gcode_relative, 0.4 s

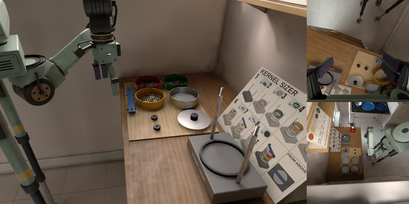R 442 -225 274, 0 0 -100, 0 100 0, 120. Base. Camera 271 -812 593, 42 73 -54, 87 -49 1

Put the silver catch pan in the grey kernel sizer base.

M100 (base) 32.0 -48.5 0.0
